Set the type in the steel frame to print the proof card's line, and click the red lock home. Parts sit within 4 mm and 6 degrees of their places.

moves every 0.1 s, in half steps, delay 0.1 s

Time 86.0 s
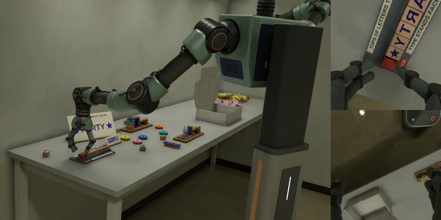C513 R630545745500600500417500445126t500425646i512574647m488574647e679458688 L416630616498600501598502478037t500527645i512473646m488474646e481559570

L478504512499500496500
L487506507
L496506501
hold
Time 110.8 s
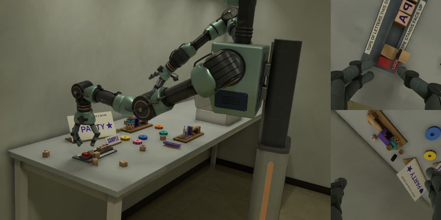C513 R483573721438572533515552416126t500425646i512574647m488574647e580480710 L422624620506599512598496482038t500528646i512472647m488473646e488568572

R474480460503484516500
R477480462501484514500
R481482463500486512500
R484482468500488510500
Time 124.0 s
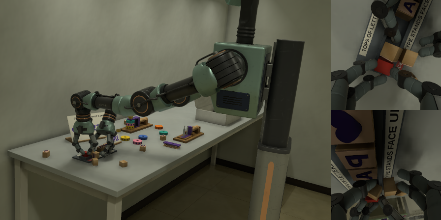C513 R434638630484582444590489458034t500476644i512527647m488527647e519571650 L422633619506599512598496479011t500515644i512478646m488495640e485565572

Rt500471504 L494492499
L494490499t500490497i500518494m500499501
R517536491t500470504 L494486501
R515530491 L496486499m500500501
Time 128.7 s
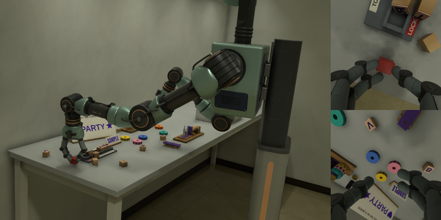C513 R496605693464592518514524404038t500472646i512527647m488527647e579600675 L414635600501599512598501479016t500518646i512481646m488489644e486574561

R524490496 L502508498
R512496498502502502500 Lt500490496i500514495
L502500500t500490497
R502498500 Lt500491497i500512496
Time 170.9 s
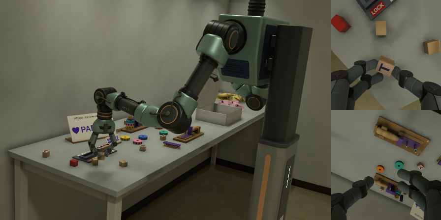C513 R544579733471591530486527405038t500472646i512527647m488527647e620575694 L442623599495600503596504528016t500517644i512479647m488489644e510572553

L458490624505550515500
L457498620503548516500i500511497m500501500
L461508609503548518500
L473516584501540516500
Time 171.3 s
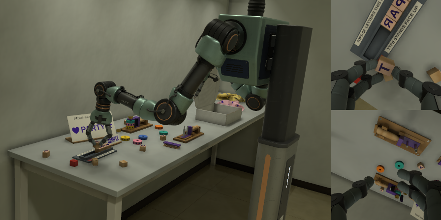C513 R544579734471591530486527405038t500472646i512527647m488527647e620575694 L432623625486599509599515492016t500517644i512480647m488489644e507572576

L485516550500526510500
L494512523501514506500
hold
hold
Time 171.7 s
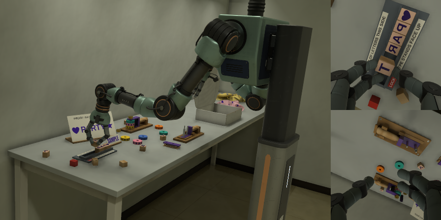C513 R544579733470591530486527405038t500472646i512527647m488527647e620575694 L430626632482598511596519479016t500517644i512480647m488490644e507571582

L500498498
L500498498500500500500
hold
L504500497502498502500
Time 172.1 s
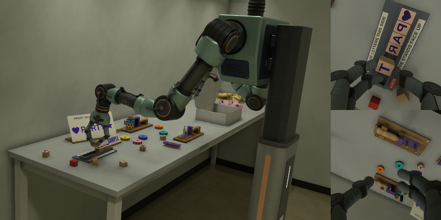C513 R544579733471591530486527405038t500472646i512527647m488527647e620575694 L430626632482598511596519479016t500517644i512480647m488490644e507570582

L506508497505496503500t500493498i500512496
L506516497505496505500
L504522497
L502524500502498502500
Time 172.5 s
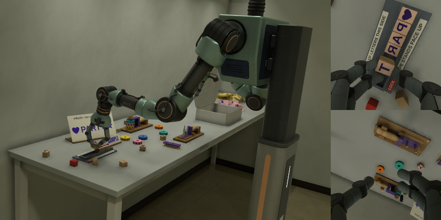C513 R544579733471591530486527405038t500472646i512527647m488527647e620575694 L430629632480597513596523482016t500517645i512480647m488490644e509572580

L502522500
L504516497
L506508497
L506506497497500496500
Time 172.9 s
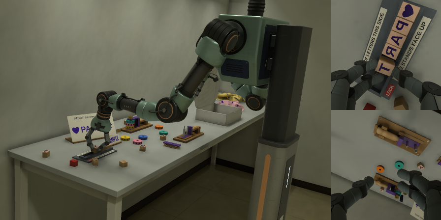C513 R544579733471591530486527405038t500472646i512527647m488527647e620575694 L431633631480597513596523483016t500517645i512480647m488490644e509572580

L501506504491500485500
L498508509488500478500
L498506511488500478500
L500500508491500483500
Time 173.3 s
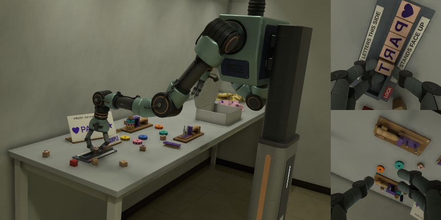C513 R544579733471591530486527405038t500472646i512527647m488527647e620575694 L430635633492599506598509482015t500517645i512479647m488490644e502566587

L500496502494500491500
L502496500
hold
hold
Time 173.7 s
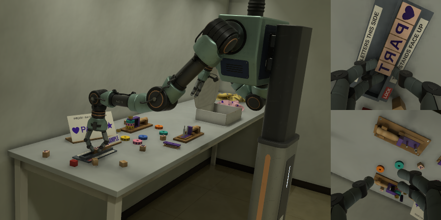C513 R544579733470591530486527405038t500472646i512527647m488527647e620575694 L430635633496600503598504482015t500517645i512479647m488490644e500564590

Lt500496499i500508498
L502500500t500499500i500501500
Lt500501500i500499500m500499500
L502498500t500502500i500497500m500497500
L502492500t500504499i500497499m500495500
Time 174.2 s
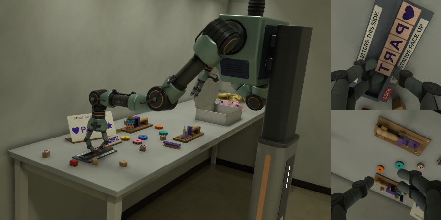C513 R544579733471591530486527405038t500472646i512527647m488527647e620575694 L430635633496600504598504482018t500518645i512478647m488490644e500564590

L502488498t500507500i500494500m500490501
L502478498t500508501i500495500m500488502
L501466496500496500500t500506501i500498500m500489502
L502450489502476500500
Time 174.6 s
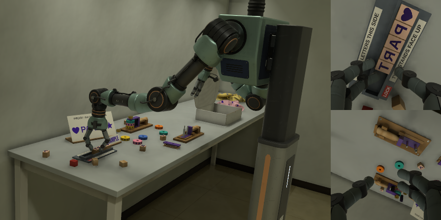C513 R544579733471591530486527405038t500472646i512527647m488527647e620575694 L430632634496600504598505482032t500525645i512473647m488479645e500564589

L502444479502452498500t500502500m500496501
L504458465501422496500
L505484452501402494500
L506496446501394494500m500499500
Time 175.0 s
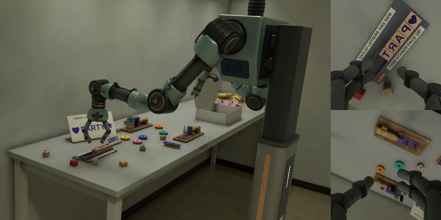C513 R544579733470591530486527405038t500472646i512527647m488527647e620575694 L431623628497600503597502525037t500528645i512473647m488474647e501566583

L506498444501392496500
L507498442499390496500
L507500442499388496500
L507500450499394496500
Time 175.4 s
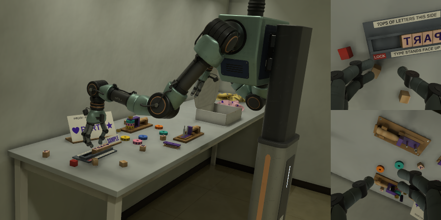C513 R544579733471591530486527405038t500472646i512527647m488527647e620575694 L432623616499600501550500587038t500528645i512473647m488473647e502569573

L506504458499404496500
L505508471498430498500
L501510484498460500500
L501506494500482500500
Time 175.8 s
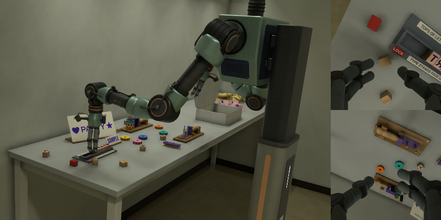C513 R544579733471591530486527405038t500472646i512527647m488527647e620575694 L433624609500600500492500600038t500528645i512473647m488473647e502569569

hold
hold
L502500500
L502502500500500500500
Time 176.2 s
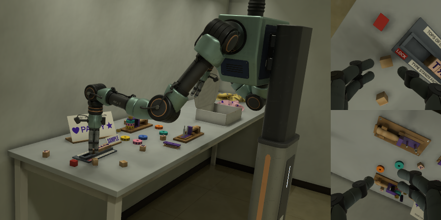C513 R544579733471591530486527405038t500472646i512527647m488527647e620575694 L433625608500600500488500599038t500528645i512473647m488473647e502569568

L502510500
L500516500500498500500
L500524500
L502528500500498500500
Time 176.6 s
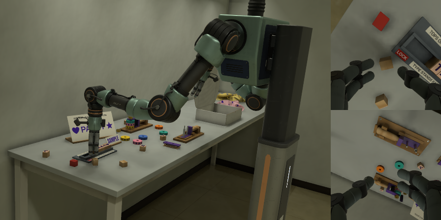C513 R544579733471591530486527405038t500472646i512527647m488527647e620575694 L433629608500600500486500599038t500528645i512473647m488473647e502569569

L502530500
L502530500
L502524500
L502518500t500496500i500504500m500504500
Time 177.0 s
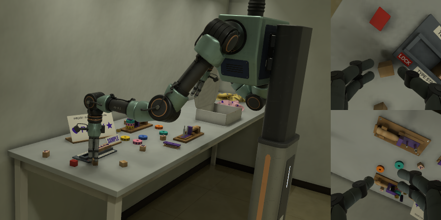C513 R544579733471591530486527405038t500472646i512527647m488527647e620575694 L433635608501600500486500599038t500528645i512473647m488473647e502569571

L500510500t500489500i500512500m500511500
L502506500t500497499i500503499m500503499
L502504500t500498500i500502500m500502500
Lt500499500i500501500m500501500
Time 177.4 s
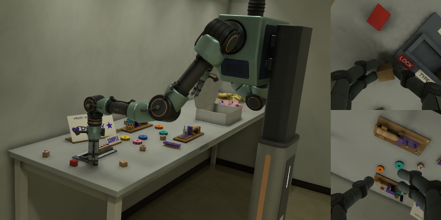C513 R544579733471591530486527405038t500472646i512527647m488527647e620575694 L433638609501600500486500599027t500522645i512479646m488479646e502569571

Lt500494499i500505499m500505499
Lt500491497i500508498m500508498
Lt500501500i500501500m500501500
Lt500498500i500501500m500503499
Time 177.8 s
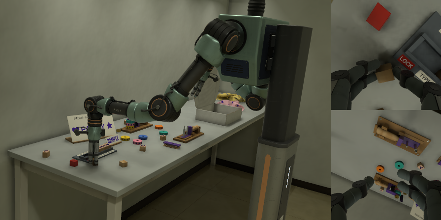C513 R544579733471591530486527405038t500472646i512527647m488527647e620575694 L433638609500600500486500599020t500519645i512484645m488480647e502569571

Lt500495499i500502500m500507498
L502494498t500490497i500505498m500508497
L502490498500498502500
L502478498i500504499m500510497
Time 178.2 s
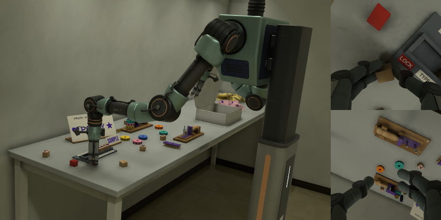C513 R544579733471591530486527405038t500472646i512527647m488527647e620575694 L433637608500600500486500599017t500517645i512487644m488480646e503569571

L502468498m500511497
L506468491499506504500
L512472477496514509500
L523482451490526524500
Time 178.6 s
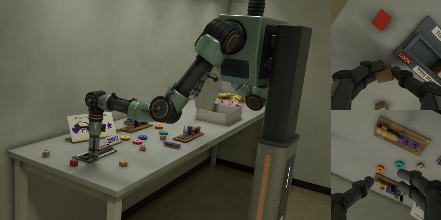C513 R544579733471591530486527405038t500472646i512527647m488527647e620575694 L433631606496600499490501599016t500517644i512489644m488480647e505571567

L535488428487536539500
L541494427485536552500
L534496445486528557500
L525500469489518561500
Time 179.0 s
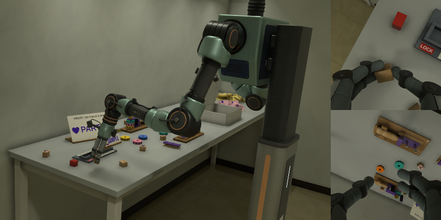C513 R544579733471591530486527405038t500472646i512527647m488527647e620575694 L440629593462592494511511599016t500517644i512489644m488480647e526577548

L517502491491508563500
L513506502493500560500
L511512502493498558500
L510516500492500552500
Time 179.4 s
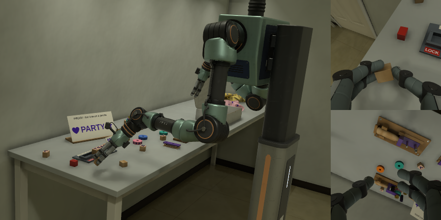C513 R544579734471591530485527405038t500472646i512527647m488527647e620575694 L441630591426566490507521597016t500517644i512489644m488480647e548580550

L510520498494502546500
L506522499495500538500
L504522499497500527500
L502518502499502516500
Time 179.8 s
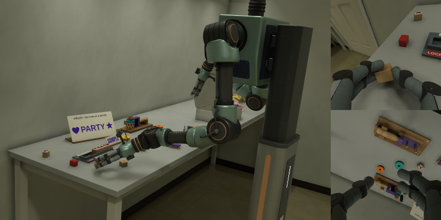C513 R544579733471591530486527405038t500472646i512527647m488527647e620575694 L443635591411544489500526597016t500517644i512489644m488480647e555580555

L502514500
L500510498498500502500
L500506498
hold
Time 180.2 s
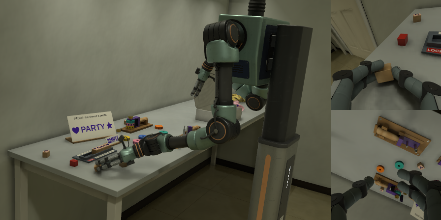C513 R544579733471591530486527405038t500472646i512527647m488527647e620575694 L443637592409541489500527596016t500517644i512489644m488480647e554580556

hold
Lt500493498m500512497
L502500498t500497499m500506499
Lt500501500m500499500
Lt500502500i500498500m500498500
Lt500503500i500497500m500497500
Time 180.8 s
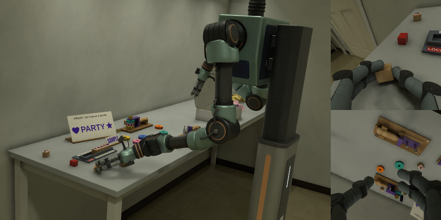C513 R544579733471591530486527405038t500472646i512527647m488527647e620575694 L443638592409541489500527596018t500519645i512489644m488478647e554580556

Lt500504500i500495501m500496500
Lt500507500i500489501m500494499
Li500488501m500497499
L502494500t500505501i500490502
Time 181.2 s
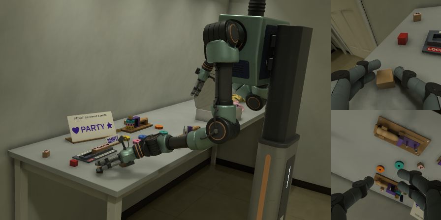C513 R544579733471591530486527405038t500472646i512527647m488527647e620575694 L443638592409541489500527596032t500525645i512480645m488473646e554580556

L502482500i500494501
L500470498
L497458494502496500500t500501500i500498500
L492452487501492496500
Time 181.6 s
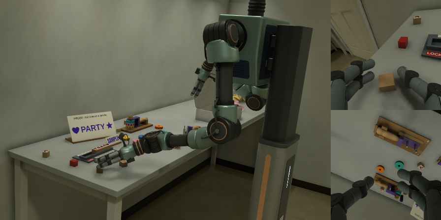C513 R544579733471591530486527405038t500472646i512527647m488527647e620575694 L442632591410541488499526596037t500528646i512474646m488473646e556580555

L477462476503486485500
L465478464505478473500
L462488460506474458500
L467492465508474446500
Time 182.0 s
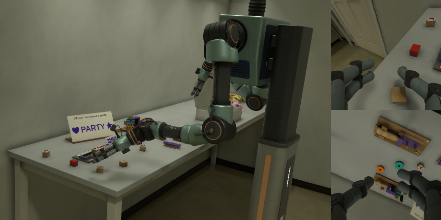C513 R544579733471591530486527405038t500472646i512527647m488527647e620575694 L436627585421557478490525596038t500528646i512473646m488473646e546580551

L480492481512482435500
L494492501515492430500
L508490519519504425500
L518490531522514423500
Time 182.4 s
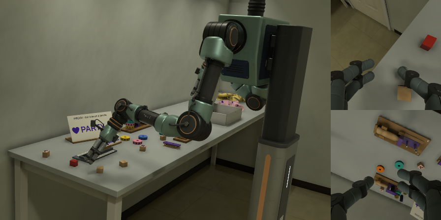C513 R544579733471591530486527405038t500472646i512527647m488527647e620575694 L435626584460589481495519598038t500528646i512473646m488473646e522576548

L525492534524522432500
L526494532524524445500
L520494521518518464500
L512494512509510482500
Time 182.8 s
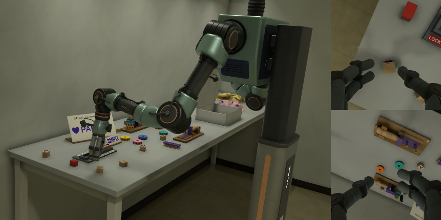C513 R544579733471591530486527405038t500472646i512527647m488527647e620575694 L440625591496600498516502599038t500528646i512473646m488473646e509571548

L507496505505504493500
L504498501502500498500
L502498500
hold
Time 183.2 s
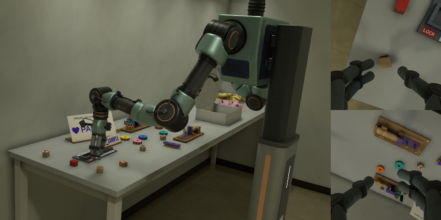C513 R544579733471591530486527405038t500472646i512527647m488527647e620575694 L441625591500600500517500599038t500528646i512473646m488473646e508570549

hold
hold
L502500498500502500500
L502504498
L502510498500502500500
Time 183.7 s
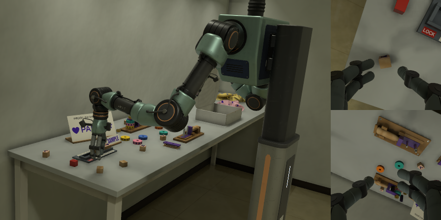C513 R544579733471591530486527405038t500472646i512527647m488527647e620575694 L441625591500600500518500598038t500528646i512473646m488473646e508570549

L500518498500504500500
L500526498500504500500
L500530498500504500500
L500532498
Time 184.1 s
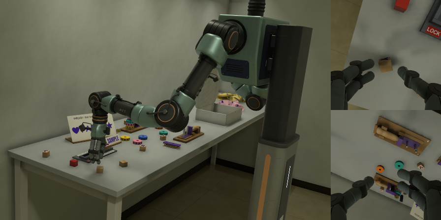C513 R544579733471591530486527405038t500472646i512527647m488527647e620575694 L440631591500600500520500598038t500528646i512473646m488473646e509571550

L502532498500502502500
L502526500500502502500
L502520500t500496500i500504500m500503500
L502512498t500488500i500511500m500511500
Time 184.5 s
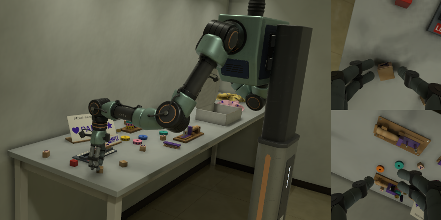C513 R544579733471591530486527405038t500472646i512527647m488527647e620575694 L440637591500600500522500598037t500528646i512474646m488474646e510572552

L502508498t500497499i500502500m500502500
L502504500t500498500i500502500m500501500
L502502500t500496500i500505500m500504500
Lt500496500i500505500m500504500
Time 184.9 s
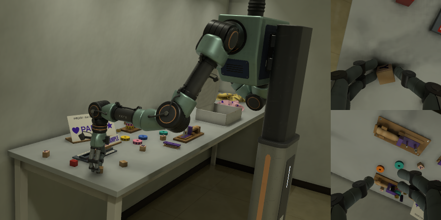C513 R544579733471591530486527405038t500472646i512527647m488527647e620575694 L440639591500600500522500598026t500522645i512479646m488478646e510572552

Lt500495500m500504500
Lt500498499i500500499m500501499
Lt500494498i500502499m500504499
Lt500491496i500505498m500508497
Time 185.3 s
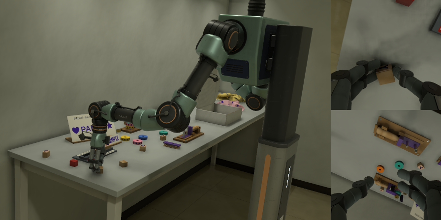C513 R544579733471591530486527405038t500472646i512527647m488527647e620575694 L440639591500600500522500598021t500519645i512483646m488479647e510572552

L502496500i500506498m500509497
L502490500500498500500t500492497m500510497
L502480498500490500500m500511497
L502472498500482500500
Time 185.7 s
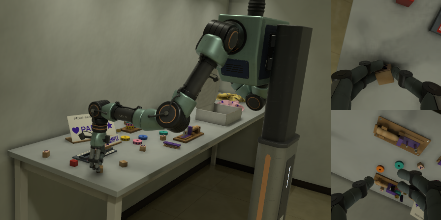C513 R544579733471591530486527405038t500472646i512527647m488527647e620575694 L440637591500600500519500598016t500517644i512488644m488479647e510572552

L502472498501482504500i500501500
L504474499498486511500
L508482500495492527500
L511488502492498542500
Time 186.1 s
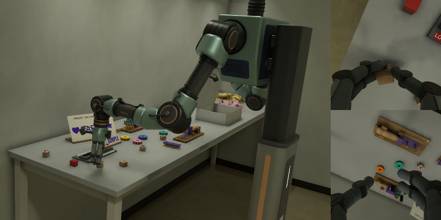C513 R544579733471591530486527405038t500472646i512527647m488527647e620575694 L440632591490599498508503600016t500517644i512489644m488479647e513573548

L513490502488500553500
L513492502487500559500
L514496501487500561500
L514498501487500561500
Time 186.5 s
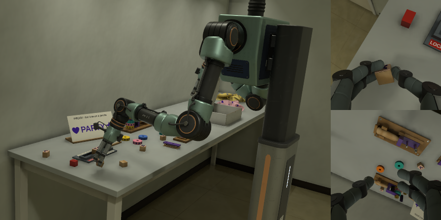C513 R544579733471591530486527405038t500472646i512527647m488527647e620575694 L442631591451587490504514599016t500517644i512489644m488479647e534579548

L513502502487500559500
L510508500487500559500
L508512500488500553500
L508518500488500547500
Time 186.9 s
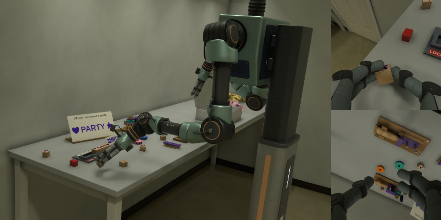C513 R544579733471591530486527405038t500472646i512527647m488527647e620575694 L443631591421559483496523597016t500517644i512489644m488479647e552580555

L508520500491502538500
L504518501495502525500
L502514500498500513500
L502512498499500506500
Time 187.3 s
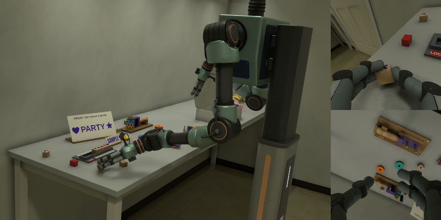C513 R544579733471591530486527405038t500472646i512527647m488527647e620575694 L444635592411541481492526596016t500517644i512489644m488479647e556580559

L500506498t500493498m500512496
L500502498
hold
hold
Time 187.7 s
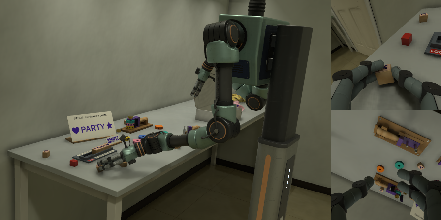C513 R544579733471591530486527405038t500472646i512527647m488527647e620575694 L444637592410540481492526596016t500517645i512489644m488479647e555580560

hold
Lt500496499m500506498
L502500498t500500499m500501500
Lt500501500i500498500m500498500
Lt500503500i500497500m500497500
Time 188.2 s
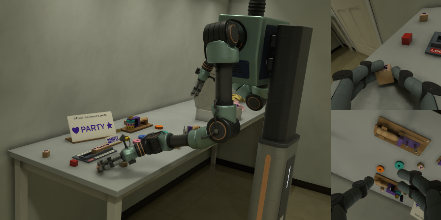C513 R544579733471591530486527405038t500472646i512527647m488527647e620575694 L444637591411541481492527596018t500518645i512489644m488478647e555580560

L500498500t500504500i500495500m500496500
Lt500508500i500489501m500493500
Lt500507500i500489502m500496500
L502494498t500506501i500490502m500499500
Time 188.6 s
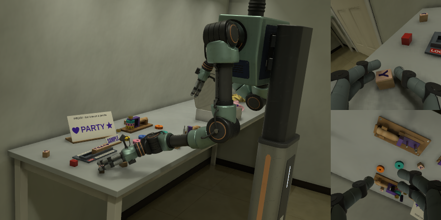C513 R544579733471591530486527405038t500472646i512527647m488527647e620575694 L444637592411541481492527596032t500525645i512480645m488472647e555581560

L502482498
L502470498i500496501
L500460498498500498500
L497458493491502494500
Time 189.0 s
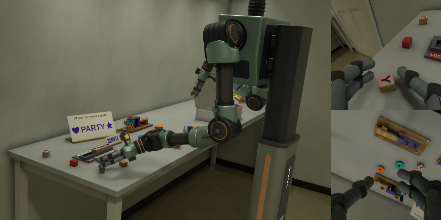C513 R544579733471591530486527405038t500472646i512527647m488527647e620575694 L444631591411541481492527596037t500528646i512474646m488473647e557580559

L489468484477506484500
L481484475463510474500
L474492470450516463500
L476494470443522454500
